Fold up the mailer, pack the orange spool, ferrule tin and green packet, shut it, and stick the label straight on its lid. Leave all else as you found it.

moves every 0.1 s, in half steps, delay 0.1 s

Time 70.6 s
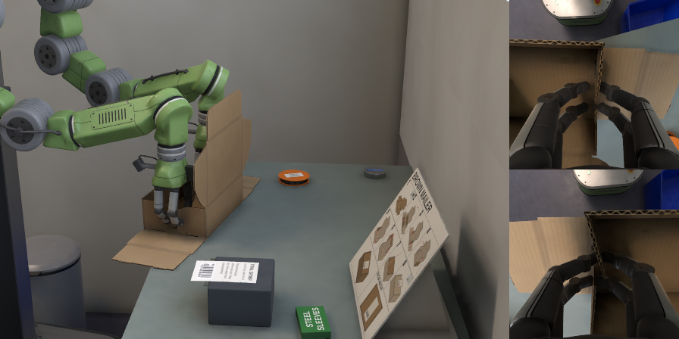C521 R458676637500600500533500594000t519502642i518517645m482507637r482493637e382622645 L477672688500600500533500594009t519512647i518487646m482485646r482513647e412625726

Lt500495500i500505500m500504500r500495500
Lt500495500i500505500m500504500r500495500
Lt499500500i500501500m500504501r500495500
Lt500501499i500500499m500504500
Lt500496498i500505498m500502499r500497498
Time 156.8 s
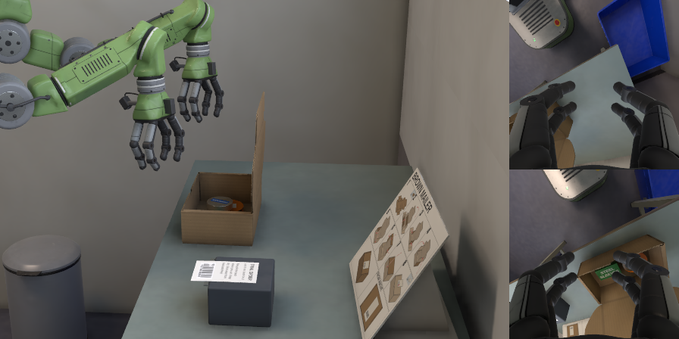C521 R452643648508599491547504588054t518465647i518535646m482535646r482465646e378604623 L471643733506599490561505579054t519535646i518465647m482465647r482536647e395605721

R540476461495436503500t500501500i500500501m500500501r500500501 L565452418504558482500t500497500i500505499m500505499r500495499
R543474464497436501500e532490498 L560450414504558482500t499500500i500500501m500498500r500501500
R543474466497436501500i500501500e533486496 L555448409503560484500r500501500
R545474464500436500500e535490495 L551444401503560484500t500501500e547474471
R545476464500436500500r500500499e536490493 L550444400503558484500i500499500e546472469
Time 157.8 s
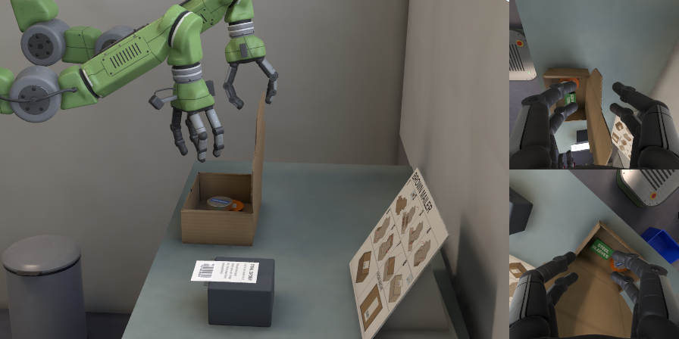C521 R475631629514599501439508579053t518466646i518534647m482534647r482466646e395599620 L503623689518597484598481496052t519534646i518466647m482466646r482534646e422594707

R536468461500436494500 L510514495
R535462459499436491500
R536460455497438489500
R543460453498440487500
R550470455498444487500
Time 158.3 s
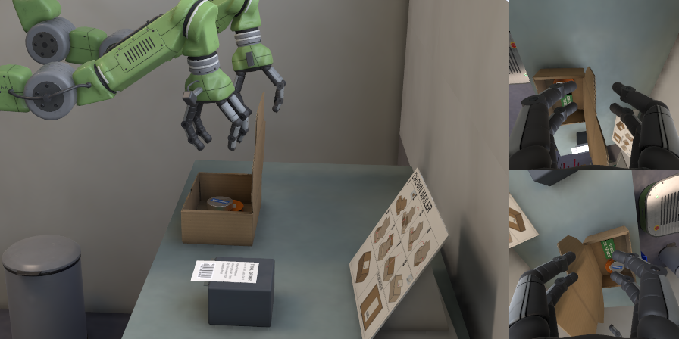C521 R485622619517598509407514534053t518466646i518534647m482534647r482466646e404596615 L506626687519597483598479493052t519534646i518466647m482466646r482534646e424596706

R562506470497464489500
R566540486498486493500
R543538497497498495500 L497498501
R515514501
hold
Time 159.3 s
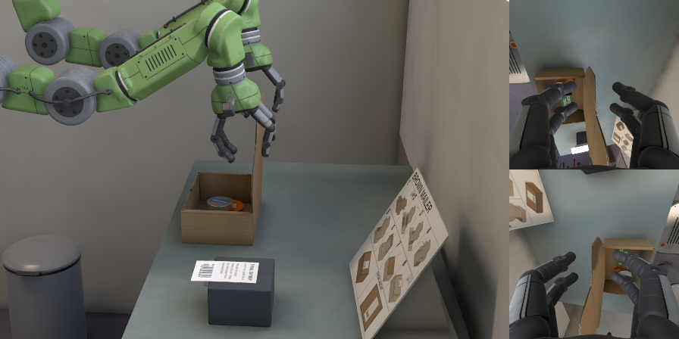C521 R499626613522597511403520512053t518466646i518534647m482534647r482466646e415597611 L506626687519597483598480494052t519534646i518466647m482466646r482534646e424597706

hold
hold
hold
hold
R502518501t500505500i500494500m500494499r500505500 L501516496t500495500i500506500m500505500r500495500
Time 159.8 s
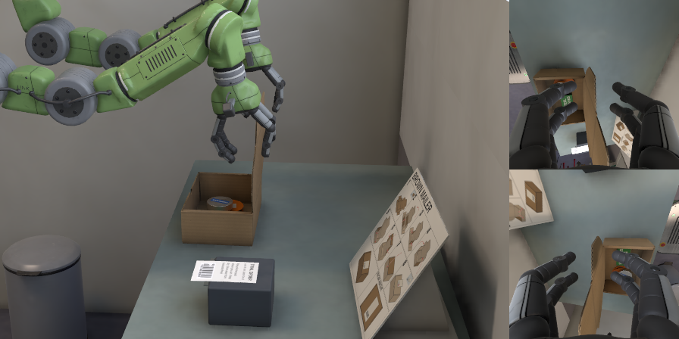C521 R499626614522597511403520512053t518466646i518534647m482534647r482466646e415598611 L506626687519597483598479494052t519534646i518466647m482466646r482534646e424597706

R506536502t500511500i500489500m500488499r500511500 L504534493t500489500i500512500m500511500r500489500
R505544504t500512500i500488500m500488500r500512500 L505544491t500489500i500512500m500512500r500489500
R505540504t500512500i500488500m500488500r500511500 L502540492t500489500i500513500m500512500r500489500
R494530504501506498500t500512500i500488500m500488500r500511500 L493530496501494498500t500489500i500513500m500512500r500489500
R484516503503516497500t500511500i500488500m500489500r500511500 L484518499496484499500t500489500i500508500m500511500r500489500
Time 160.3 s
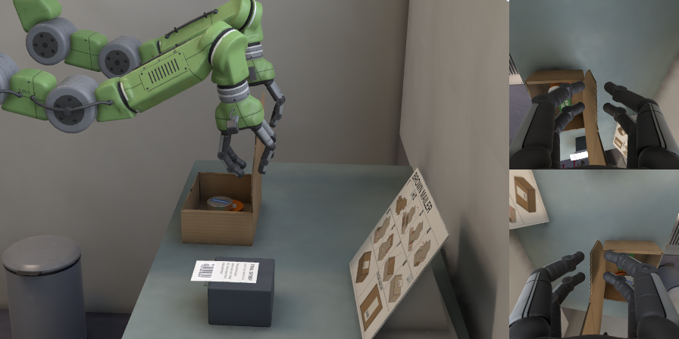C521 R500635615522597511403520513024t518480647i518521647m482520647r482479646e415601611 L507635686519597483598480494024t519520646i518480647m482479647r482521646e423600706

R471506505509538497500t500502499i500496499m500496499r500504499 L473506499492462498500t500495500i500506499m500505500r500495500
R463502509514560496500t500506498i500491497m500491497r500509497 L463504498486440498500t500496500i500504500m500505500r500495500
R458504513516576495500t500508497i500488495m500488495r500512496 L456504494484424499500t500498499i500505498m500503499r500497499
R460504519518586495500t500509497r500511496 L455504489479414499500t500494498i500508497m500508497r500493497
R465506524520588496500t500508497i500492497m500489496r500507497 L459506484479410501500t500491496i500512494m500512494r500489495
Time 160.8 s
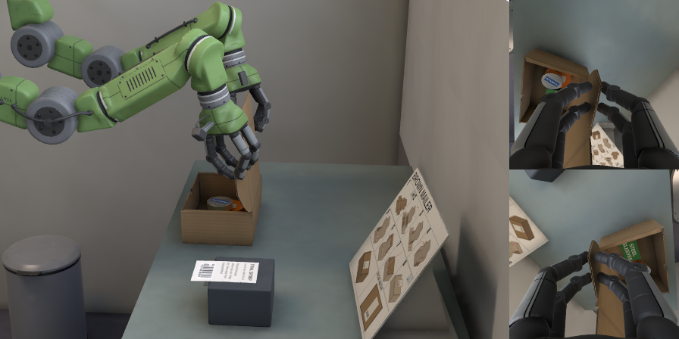C521 R493637617530595508420520557000t518489646i518505643m482510645r482493644e404608613 L500637685528595485589480541007t519513647i518490646m482488646r482512646e413606706

R470506526522588497500t500508497r500505498 L464506480479410501500t500490496m500511495
R476506528522586497500 L472506476479414501500m500510496r500493498
R482506530520582498500r500506498 L476504475479420499500t500492497i500506498
R484506529518572495500 L478506476482430498500m500508497r500493497
R484510524516562490500 L478508478483438494500m500507497
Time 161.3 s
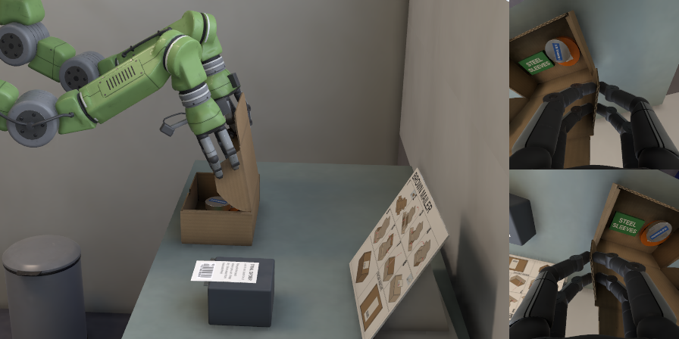C521 R487639623536593499483507598000t518490645i518505643m482508645r482493644e394611617 L492639680537593493535493593000t519510646i518495644m482492645r482507644e401610704

R479516520514546483500 L475516481483452486500t499494498m500505498r500493497
R472524516509532473500 L469524486485468476500i500505498m500504499r500494498
R462536513505520460500t500505498m500493497r500507497 L460536493487482462500t500496498i500504498m500502499r500495498
R457546509500512448500 L457548496491490451500i500503499m500501500
R458556505497504440500m500495498 L458556501494496441500t500497499m501500500r500496499
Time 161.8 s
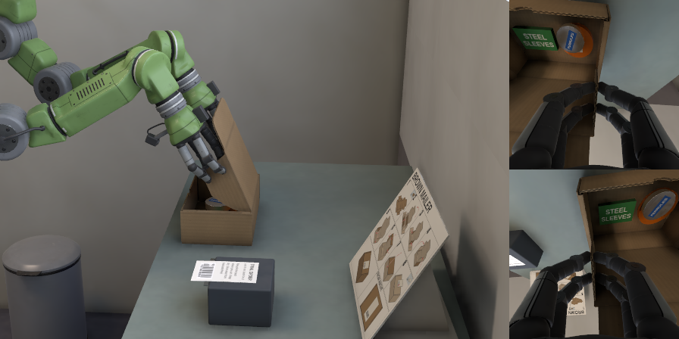C521 R480644627556582493517497599000t519490645i518505644m482507645r482492644e378618618 L485643678557582496503503600000t519510646i518495644m482493645r482508644e386617706

R465556503494500441500 L464556501494500441500r500495498
R478538503496498461500i500495498r500506498 L479538499496502461500t500496499i500505498m500502500r500494498
L494518498i500504498m500502499
L503506497501502496500
Rt500505498m500495498 L503506499t500497499i500502499m500499500r500496499
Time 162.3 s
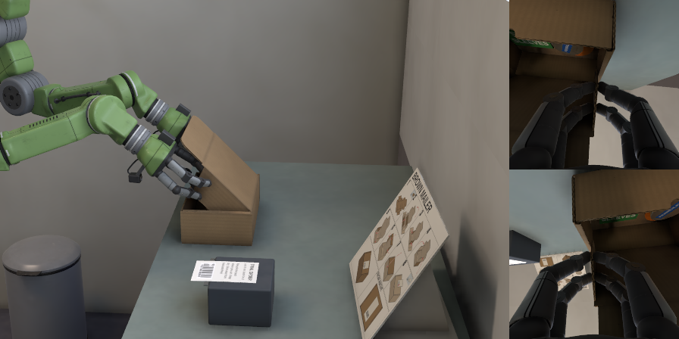C521 R475651627580559490516494598000t519490645i518506644m482507645r482492644e352626612 L480651678581559494503506600000t519510646i518495644m482492645r482508644e362625717

Lt500498499r500497499
hold
Lt500499500m500502499
Rt500509496i500489494m500490495r500513494 L501504498t500499500i500501500m500501500r500498500
Rt500512494i500484491m500485492r500517491 L499502497t500499500i500499500m500499500r500500501
Lt500501500r500501500
Rr500517491 Li500498500m500497500r500501499
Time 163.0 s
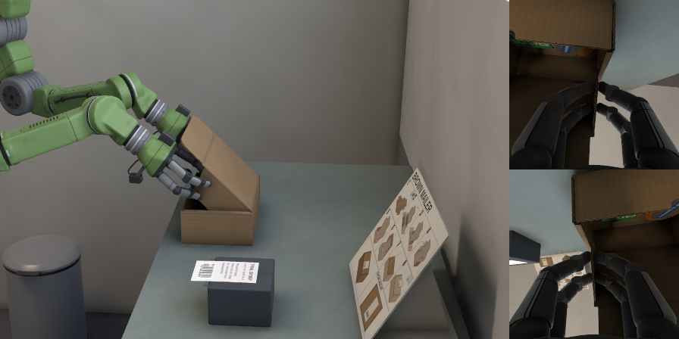C521 R475651627580559490516494598000t519491645i518505643m482507644r482493644e352626612 L479651678581558494503506600001t519511647i518494644m482492645r482510646e361625717

L500502500t500502499i500497500m500497500r500502499
Lt500503499i500496500m500496500r500503499
L474484502t500509500i500489502m500490501r500511501
L436458502499498502500t500510500i500488502m500490501
L411438500503500509500t500507500r500507502
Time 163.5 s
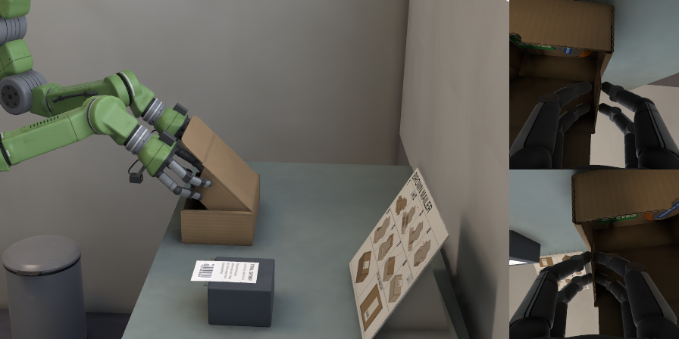C521 R475651627580559491516494598000t519491645i518505643m482507644r482493643e352626612 L476649678581559494503506600017t519519646i518486645m482484646r482517645e360625718

L410436498508504521500t500502500i500494501r500503501
L416436493509508530500t500499500
L419436490510508533500m500499500
L450434479508506532500e545476473
L497428465506504533500
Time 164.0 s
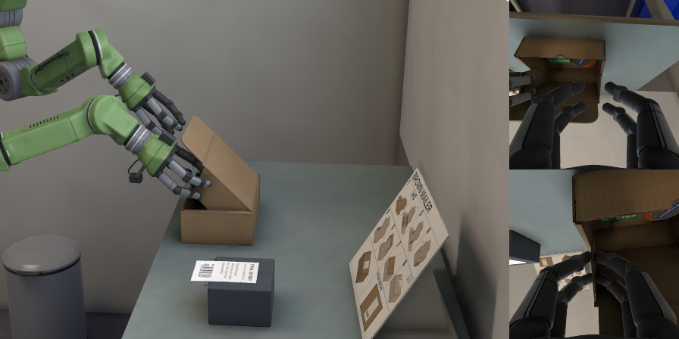C521 R475651627580559491516494598000t519491645i518505643m482507644r482493643e352626612 L454633676567574495507501600028t519523646i518479647m482479646r482522646e355618723

R500502500 L530422453503502535500
L542422450503500535500
L541446446503500535500
L538488441505502537500e596442431
L531522443503502537500
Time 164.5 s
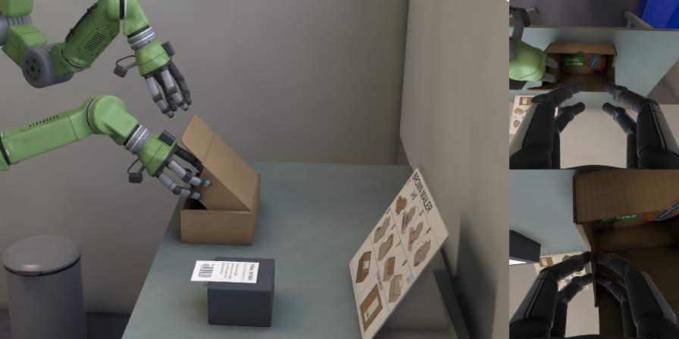C521 R475651627580559491516494599000t519491645i518505643m482507644r482493643e351626612 L461618664542591497508500600028t519522646i518478647m482478646r482522646e380605705

L526534452502500532500
Ri501484491m501486494 L511540472501500523500
L497542489501500515500
L492534499499500508500
hold
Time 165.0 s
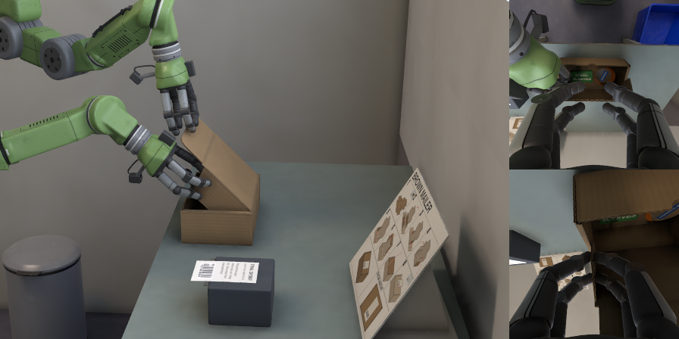C521 R475651627580559491516494599000t519491645i518505643m482507645r482493643e351625612 L464627655520598499508499600028t519522646i518478647m482478646r482522646e394597696

L497504503
Lm500499501
hold
Rt500508497i501488494m501489496r501513494
R499498502t500503499i500496498m500496499r500505498
Rt500499500i500501500m500501500r500499500
R499498502i500501500r500499500
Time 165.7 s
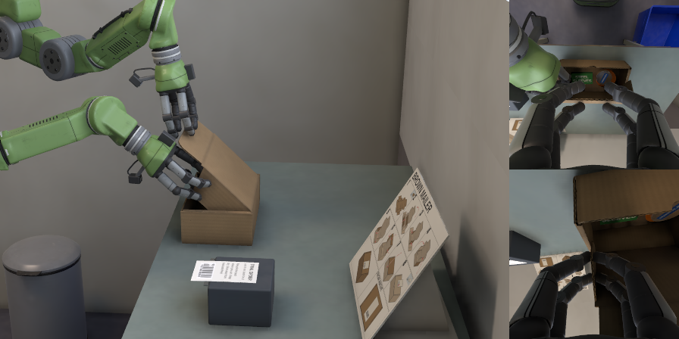C521 R474651627580559491516494599000t519490646i518505643m482508645r482493644e351625612 L464628655520598498508500600028t519522646i518478647m482478647r482522646e394598696

Rt500499500i500502500m500502500r500499500
Rt500498500i500502500m500502500r500498500
R494498500499498502500t500494500i500507501m500507501r500494501
R472494501495490515500t500490500i500512502m500511501r500487502
R446490503491484529500t500490500i500512502m500510501
R430486502491486527500t500495501m500507501r500493502
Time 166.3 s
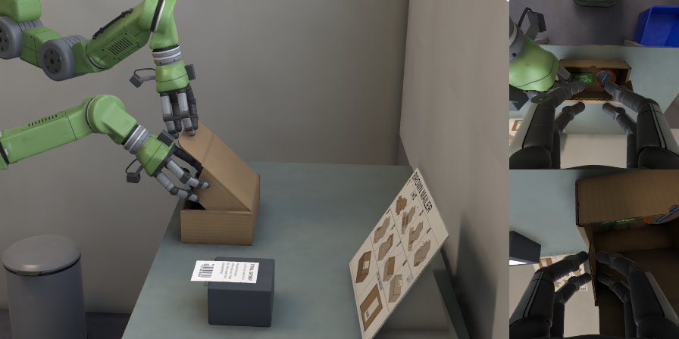C521 R472651627578562492514496599014t519483646i518513644m482515646r482485645e350625612 L464628655520598498508500600028t519522646i518478647m482478647r482522646e394598696

R428486495494496517500i500505501
R450490473489508513500t500501500
R473496447480518515500t500501500m500501500
R486498432475524517500
R491500432475524517500
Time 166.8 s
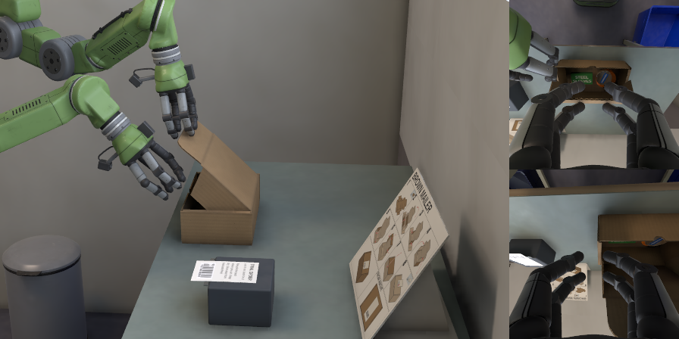C521 R459649622566574485513508599028t519478646i518521646m482521647r482478647e346621611 L464628655520598499508500600028t519522646i518478647m482478647r482522646e394598696

R509496434476520522500
R526496435479516527500 L496502501
R536494436482514530500 L484516499501500504500
R545496441488510530500 L472534495501500509500
R590508458510498527500 L465544493m500499500
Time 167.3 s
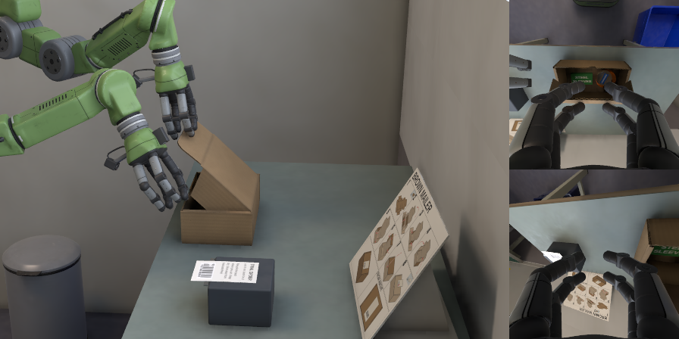C521 R462649604545580461525531592028t519478647i518521646m482522646r482478647e361620615 L463629655519598499508500600028t519522646i518478647m482479647r482522646e393598696

R638522476537484523500 L465546493501500504500
R650524499561478518500e666456468 L469546492501500504500m500498500
R635522517575474516500e655446452 L473546491e493512502
R615516529574472512500 L475542492m500497500
R595512538561472505500 L477538494499502497500
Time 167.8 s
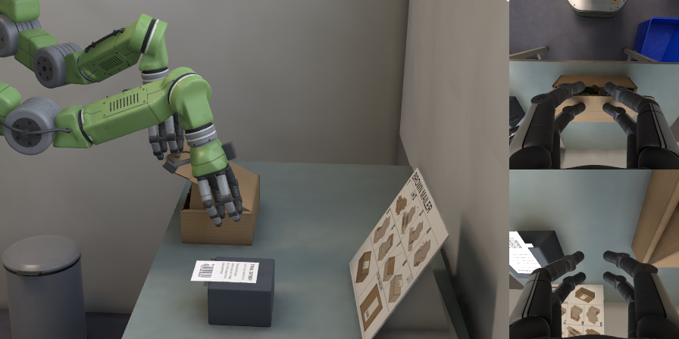C521 R492655601529596497509501600028t519478647i518521646m482522646r482478647e398611611 L455641653514599500508499600028t519522646i518478647m482479646r482522646e388603698

R578514545548472501500 L480536496499500496500
R571516553542470499500 L482536496499500496500m500499501
R559520570534472499500 L484542497498500493500
R547526587527476496500 L487546496499500491500
R523532609518484497500 L489552496499500483500
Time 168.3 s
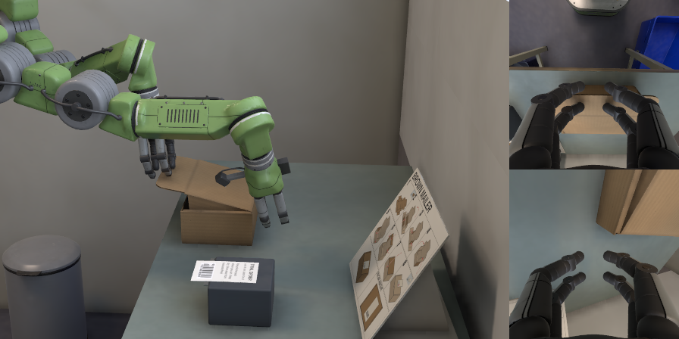C521 R513659614519588543485459590028t519478647i518522646m482522646r482478647e425595601 L451651652518598499508500600028t519522646i518478647m482478646r482522646e383609701

R497534623e520490523 L490558499499500472500e461550529
R473534609e471542551 L493556502497500459500e472534520
R462524572e452560537 L497548501494500448500
R468514534 L503540503495502439500
R486504512501500498500 L508536502495500437500
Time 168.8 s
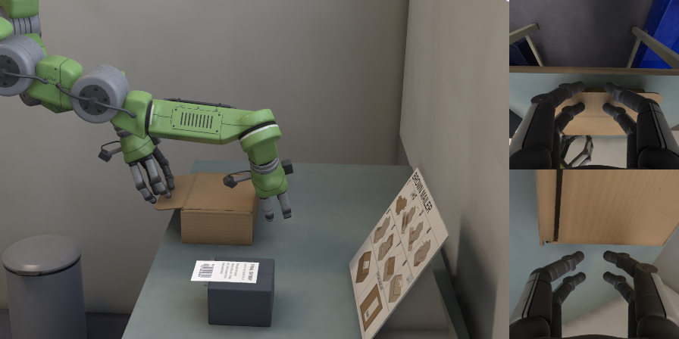C521 R512667638516584551478453585028t519478647i518522646m482522646r482478647e426598611 L450664651544590497507499600028t519522646i518478647m482478646r482522646e372618710

L515526501495500444500
Ri500502501 L517514499497500453500m500499501
L517494499497500465500
Ri500502501 L518472497499500479500
L521454499498500487500m500499501
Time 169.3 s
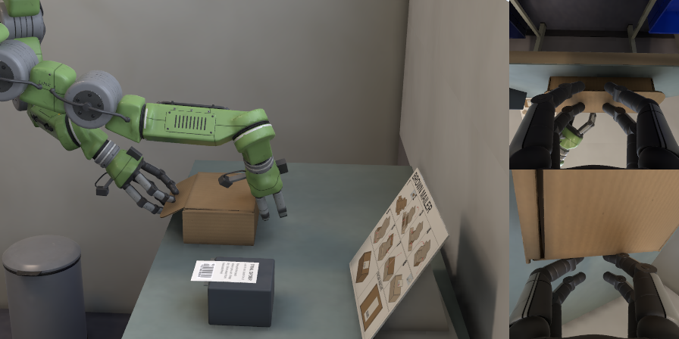C521 R511667640518584551478453585027t519478647i518521646m482522646r482478647e424599611 L454668651579561494508499600027t519522646i518478646m482478646r482522646e365624721

L526446498499500491500t499500501
Ri500505501 L530448497500498494500
R487506500i500506501 L535452497i500499501m500498502r500501501
Ri500508501 L539464498500498506500m500497502
Ri500509501 L541476497499498515500r500502501
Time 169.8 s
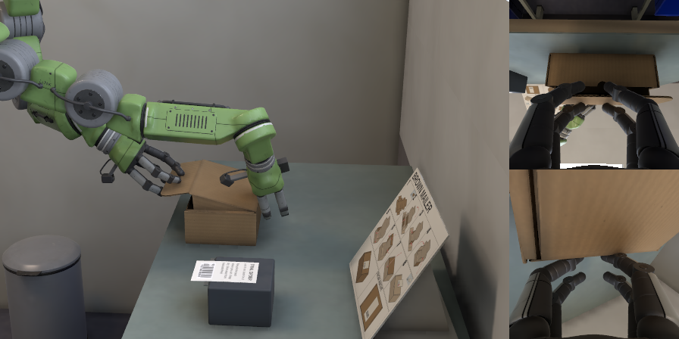C521 R512666640519584551479453585024t519478647i518517646m482522646r482478647e425599612 L457656650583555493509499600027t519522647i518478646m482479646r482521646e365623720

Ri500510501 L537496497501498521500i500499500
Ri500512502 L530514497504496527500m500496502
Ri500514502 L525530500503496530500m500496503
Ri500516502 L523538499503496530500t498501500r500502502
Ri500518502 L523544499503496528500m500495504
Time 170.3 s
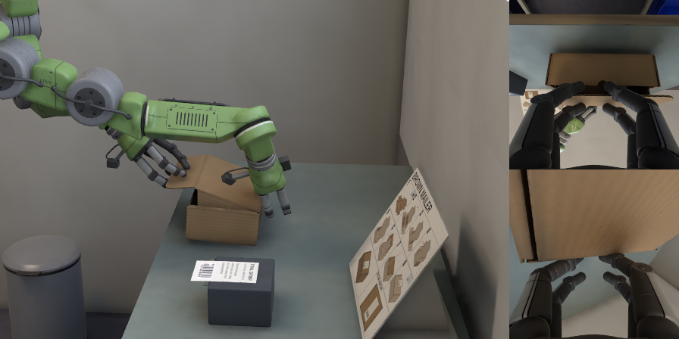C521 R513665640520584551479453586021t519478647i518515646m482522646r482478647e425598612 L460653650574567493510500600028t519522647i518478646m482479645r482522645e368621715

Ri500519502 L525544500503496528500r500502503
Ri500521502 L527530501501496521500i500499501
Ri500523502 L526510498t498502502m500495503r500500501
Ri500524502 Lm500496502r500499499
Ri500525502 Lm500496501
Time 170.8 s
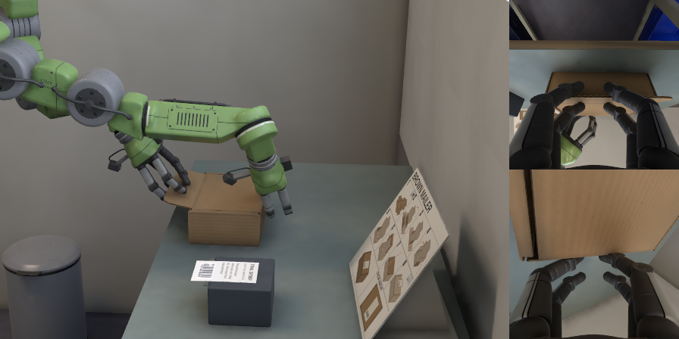C521 R514665640521584551479453586021t519478647i518515645m482522646r482478647e425598611 L459661650561579495509499600027t519521646i518478647m482478647r482524648e371620711

Ri500526502 Lt498502502r500499499
R480514502i500527502 L515504499
R494512500i500528502 L503500499t498503502m500496501
R498510499i500528502 L485500501
R498508499499498502500 L467500504t499502501
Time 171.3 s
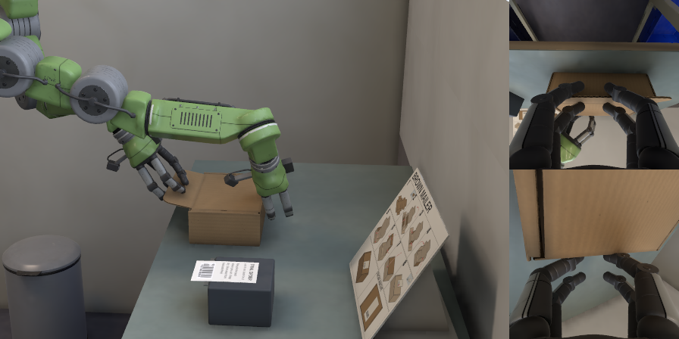C521 R514666639518584551479453585031t519478647i518525646m482522646r482478647e427597611 L458661650561579496508499600029t517522647i518478647m482478647r482522647e371620711

R496504499500502500500i500515501e504496499 L467498504500500519500e503502497
Ri500503501 L485490501504500539500m500498500
Ri500496501 L503482499503502554500t501499499i500500499m500502499
Ri500492501 L509482497504504558500t502498499m500503499
R498500499i500488500 L509486499503502543500
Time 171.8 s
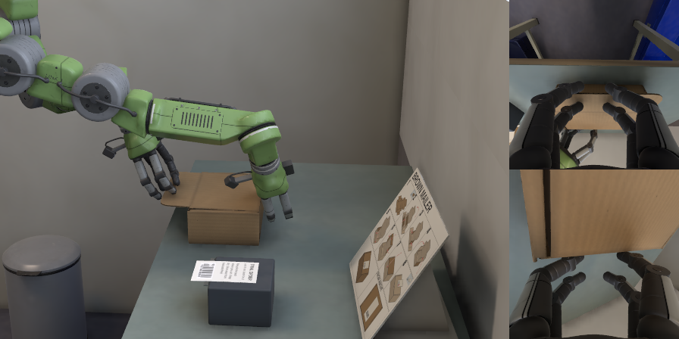C521 R514667639518584551480452586047t519478647i518541648m482522646r482478647e428596611 L453660651538593497509500600029t517523647i518478647m482476647r482522647e374618707

Ri500487500
Ri500488499
Ri500491498
hold
Ri500497499
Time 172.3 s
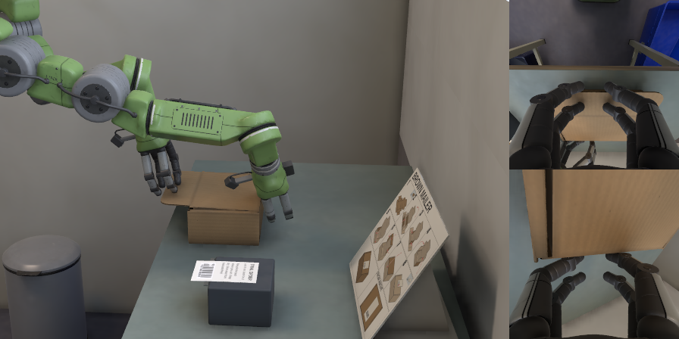C521 R514667639518584551479452586030t519478647i518524647m482522646r482478647e428596611 L454659651525597498509500600028t518522647i518478646m482477647r482522647e382614702

hold
R498498499
hold
L497498501
R497496501
hold
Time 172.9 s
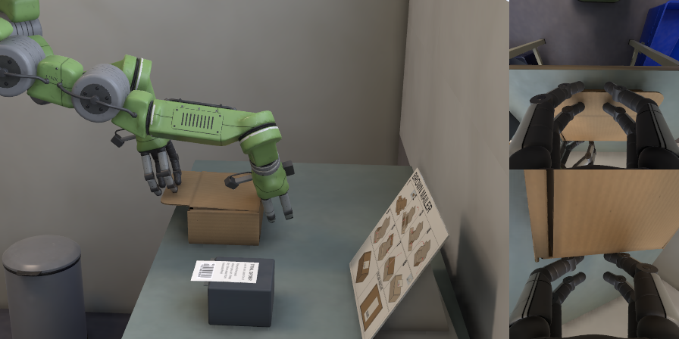C521 R514667639518584551479452585028t519478647i518522646m482522646r482478647e428596611 L454659651525597498509500600028t518522647i518478646m482478647r482522647e382614702

R497498503 L497504501501500496500
R496498507500496500500 L493520502499498483500
R494498511 L491534501497496470500
L493538502497498459500
L499534502497500451500
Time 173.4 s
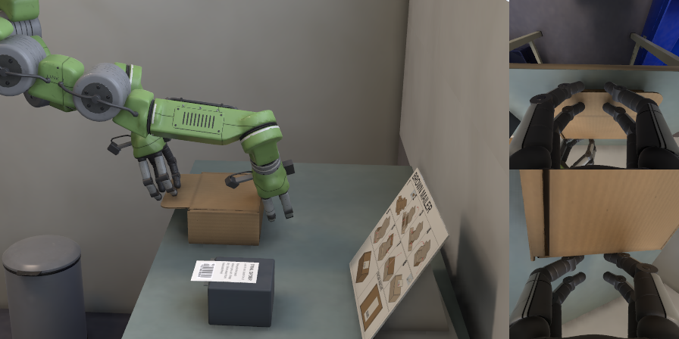C521 R514667640517584551478452585028t519478647i518522646m482522646r482478647e428595611 L454662651535594498508500600028t519522647i518478646m482478647r482522647e377617705

L505532504497500446500
R497500501500498500500 L510528503495500444500
L512524502496500448500
L513522500497500457500r500501500
Ri500501501 L511514499499500472500m500499500
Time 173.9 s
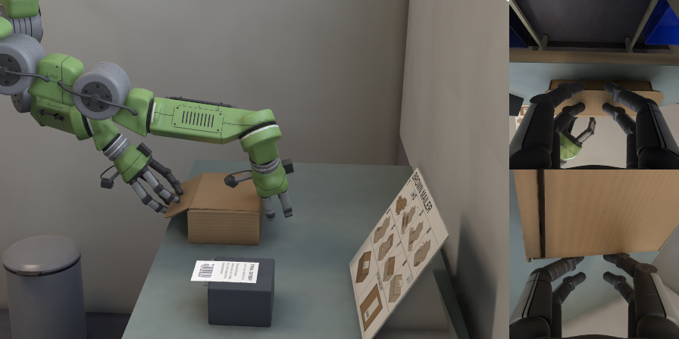C521 R514667640517584552477452585027t519478647i518521646m482522646r482478647e429595611 L456668651572569495507499600028t519522647i518478646m482478646r482521646e366624717

R496500499500500500500 L509506499499500485500
Ri500502501 Li500500501
Lm500499501
Lt499501500r500501501
Lm500498501
Ri500503500
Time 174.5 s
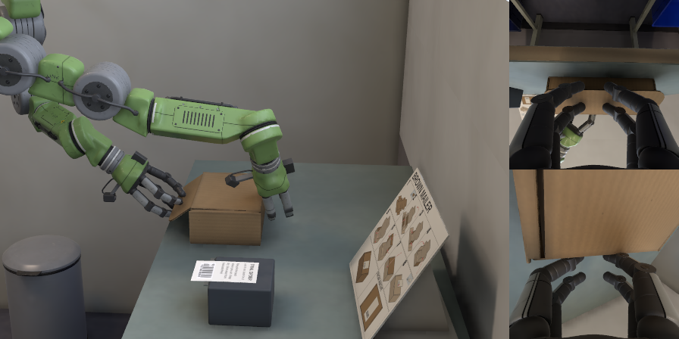C521 R514667640517584552477452585027t519478647i518521647m482522646r482478647e428595611 L457670651581559494507499600028t518522647i518478647m482479646r482522646e365626719

L507504498499500502500
L509506497r500502500
L509502497t500500499
Ri500504500 L509494499501500498500m500497501r500502501
L511486499499500496500r500501501
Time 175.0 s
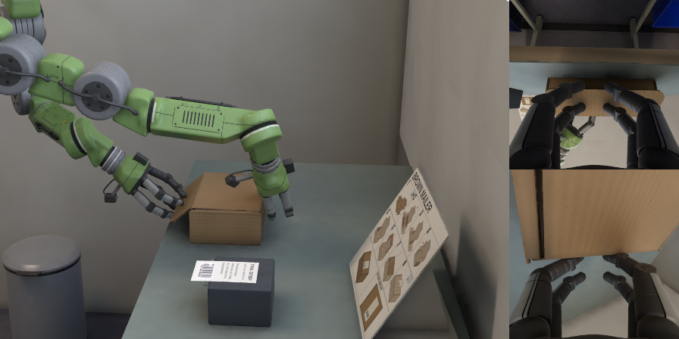C521 R514667640517584552478452585027t519478647i518521646m482522646r482478647e429595611 L458670650581559494507500600028t518522646i518478647m482479646r482522646e366626718

L511478497499500496500t500501500r500502501
Ri500505501 L513470498499500496500t500498500i500505499m500503500r500497500
Ri500506501 L513464498500500494500t500494499i500510497m500509498r500491498
Ri500507502 L517460499498498493500
L520458498i500506498m500506499r500493498
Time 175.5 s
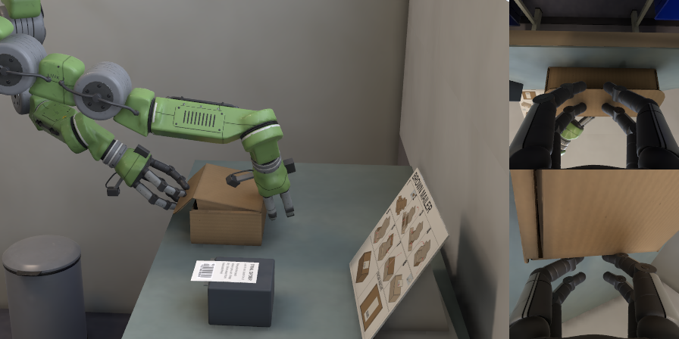C521 R515667640517584552478452585026t519478647i518520646m482522646r482478647e429595611 L460664650583556494508499600020t519519646i518483645m482483645r482518645e366625718

Ri500507501 L521456499499500497500t500499500i500499500m500500501r500499500
Ri500506501 L521462501501500498500t500501500i500496501m500497501r500503501
L515476501t500502501i500495502m500495502r500504502
Lt500503501i500495502m500495502r500505502
Lm500495502
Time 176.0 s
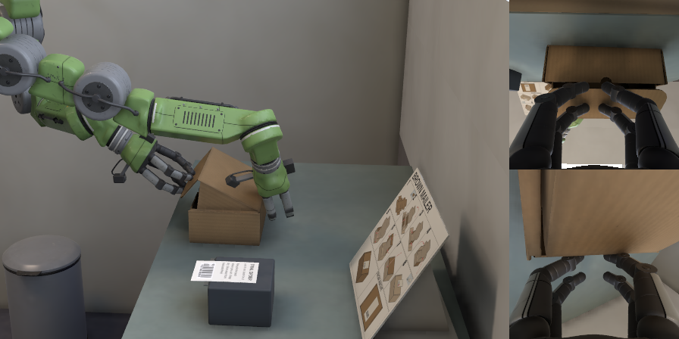C521 R514667640517584552478452585028t519478647i518522647m482522646r482478647e428595611 L464656650584554494508499600018t519518646i518485645m482486644r482515645e366625717

Li500496501m500495502r500505501
L504496501t500501500i500496501m500495502
L512488502500502500500m500495502
L518480502499504502500m500495502
L521482501499504508500t500502501i500496501m500493502r500505502
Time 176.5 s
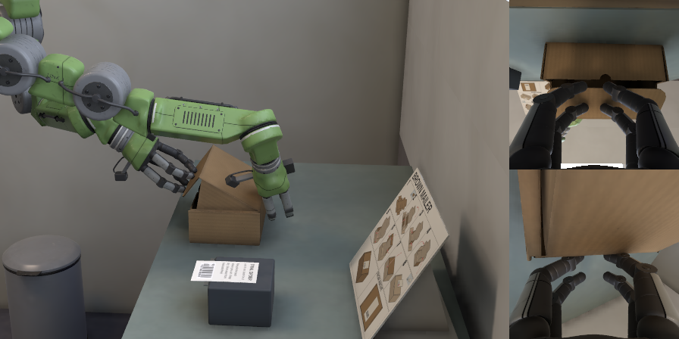C521 R514667640517584552478452585028t519478647i518522647m482522646r482478647e428595611 L465655650584554493509499600023t519520646i518481646m482484645r482518645e367624717

L518490497501502517500i500496501m500492502r500506502
L515502499503500524500m500492502r500507502
L511512499503500528500i500499500m500492503r500507503
L504522499503500528500m500493503r500508503
L498528499501500528500m500493503
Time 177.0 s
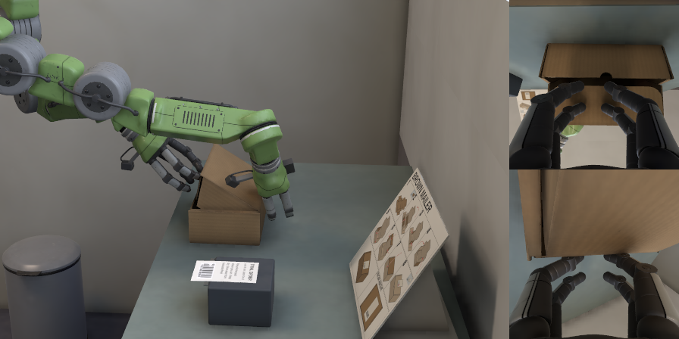C521 R514667640517584552478452585028t519478647i518522647m482522646r482478647e428595611 L468655650573568493510499599029t519522647i518477647m482479646r482520646e370622712

L496534501502500526500m500495501
Ri500505500 L497532503503500522500m500497500
L497520501501500515500m500499500
Lm500502499
Ri500504501 Lm500504499r500501500
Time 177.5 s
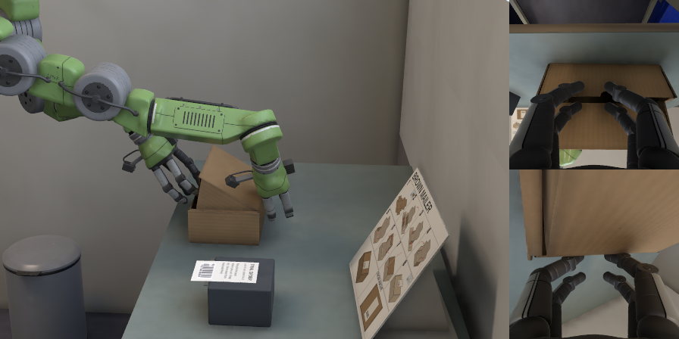C521 R514667640517584552477452585029t519478647i518523646m482522646r482478647e428595611 L467662650560579494510500599029t519522647i518478647m482473648r482525648e374621708

Lm500504499r500500499
Ri500503501 Lr500499500
R495496503 Lr500498500
R498464508497502501500 Lm500501500
R499424515496506501500i500502501 Lr500497500
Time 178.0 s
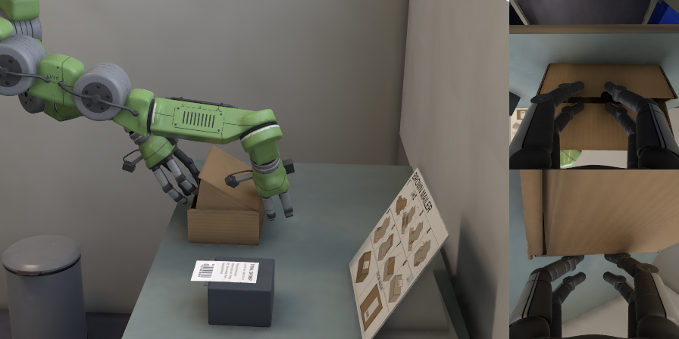C521 R514667640517584551478452585029t519478647i518523647m482522646r482478647e428595611 L467662650560580494510500599029t519522647i518478647m482477647r482525647e374621708

R479412520480516504500
R450434524463524511500i500498499e448510544
R429454525453530516500i500497499e446512554 Lr500497499
R425462524451532515500 Le503504499
R433478518460526512500
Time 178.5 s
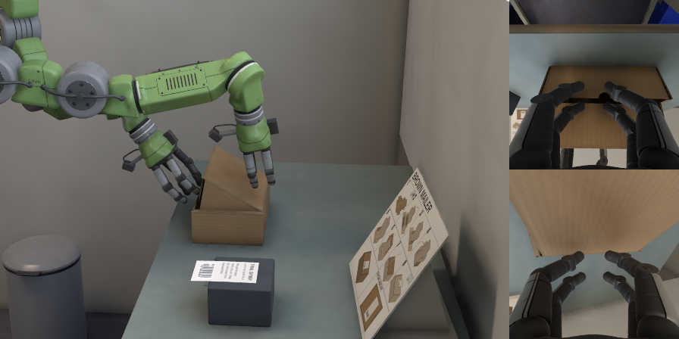C521 R504650644517595524497476597030t519478647i518523647m482522646r482478647e418597620 L467662650560580494510500599029t519522647i518478647m482478647r482522647e375620708

R448494510474516508500i500499500
R463504505
R468510502497502503500
R472516501 Lr500501501
R478522503t500499500 L497498501
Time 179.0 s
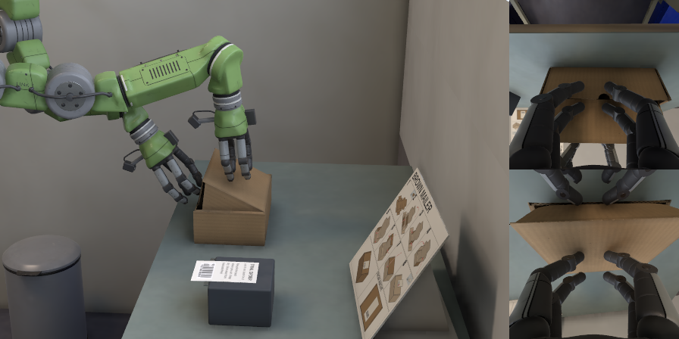C521 R493649646515599507508492599028t518479646i518522647m482522646r482478647e410599625 L467662650560580494510500599029t519522647i518478647m482478647r482521646e375621707

R480524504 L479492506
R478524503 L458482513500498500500r500501500
R479522501 L453468533501486498500
R479522501 L464456553502468494500
R480526502 L476448572501454492500
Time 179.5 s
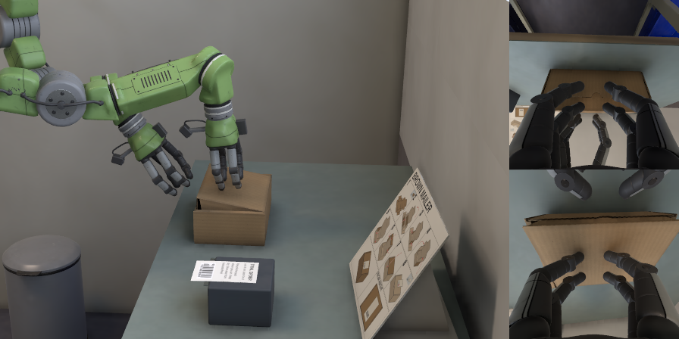C521 R488655647514599507508492599028t518478646i518522647m482522646r482478647e405603625 L460657655561579498504500600029t519522647i518478647m482478647r482522647e371621711

R487526502t501499501 L485446579501448492500
R494520500 L491462558501462496500
R498506499 L496482526501482498500
R509472499
R518436497
